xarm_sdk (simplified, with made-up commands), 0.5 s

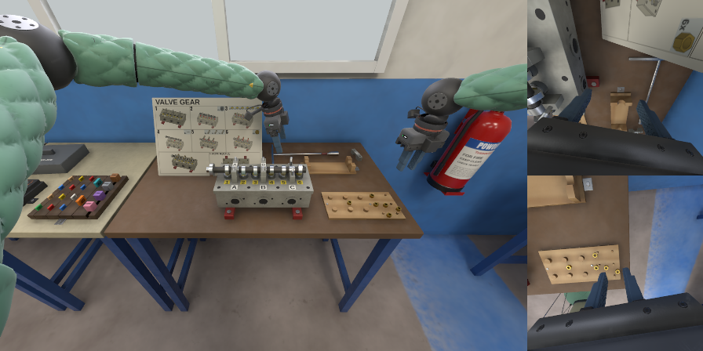R 654 -444 151, 0 0 -100, 14 -99 0, 28. L 810 -67 143, 3 -27 -96, 97 -21 9, 80. Base. Head 0 39. Camera 149 -4 531, 77 0 -64, 0 -100 0
right.set_servo_cartesian([653.9, -444.5, 150.7, 179.9, 0.1, 8.2])
right.set_gripper_position(215)
left.set_servo_cartesian([809.6, -67.1, 143.4, 174.8, 14.7, 76.6])
left.set_gripper_position(620)
base.move(0.0, 0.0, 0.0)
head.move(0.0, 39.0)

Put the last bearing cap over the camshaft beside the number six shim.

right.set_servo_cartesian([653.2, -444.8, 151.1, 179.9, 0.1, 8.2])
left.set_servo_cartesian([849.9, -188.8, 118.4, 175.4, 19.5, 84.3])
